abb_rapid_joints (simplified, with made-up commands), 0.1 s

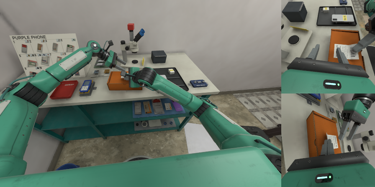R joints 52 22 -54 115 -150 70 -31, 624 35 85, 67 53 -52, 64 -6 77, 0. L joints 79 29 -71 71 -65 66 -65, 730 49 104, 4 -77 -63, -98 9 -16, 60. Torso joints 500. Base. Camera 135 -8 469, 67 -7 -74, -10 -99 0
T_ROB_R: MoveAbsJ [52.5,22.1,-54.1,115.2,-149.9,69.6,-30.6], v10, fine, tool0;
T_ROB_R: g_MoveTo 0.3;
T_ROB_L: MoveAbsJ [79.3,29.0,-70.9,71.5,-64.8,66.0,-65.1], v10, fine, tool0;
T_ROB_L: g_MoveTo 59.7;
Set_torso [500.1];
Set_base [0.0,0.0,0.0];

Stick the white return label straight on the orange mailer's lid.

T_ROB_R: MoveAbsJ [52.4,22.1,-54.2,115.2,-149.9,69.5,-30.6], v20, fine, tool0;
T_ROB_R: g_MoveTo 0.0;
T_ROB_L: MoveAbsJ [77.8,28.4,-71.3,71.7,-65.6,64.3,-65.4], v150, fine, tool0;
T_ROB_L: g_MoveTo 60.1;
Set_base [-0.1,0.0,0.0];
